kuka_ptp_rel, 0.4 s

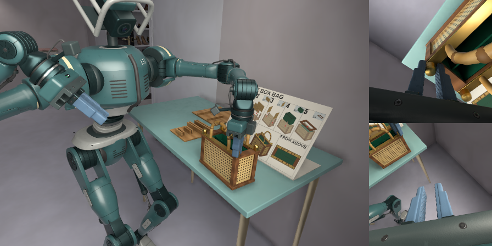R joints 6 78 34 132 -71 83 0, 353 -276 1118, 50 50 -71, 71 -70 1, 17. L joints 90 21 -88 77 -90 92 -118, 531 87 934, 0 0 -100, -11 99 0, 18. Torso joints 356. Base. Camera 809 -547 1321, -57 72 -40, 78 63 2

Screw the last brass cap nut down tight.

L: PTP_REL {A1 -0.07, A2 0.18, A3 0.09, A4 0.36, A5 -0.13, A6 -0.24, A7 -0.62}
L: GRIP(32.9)
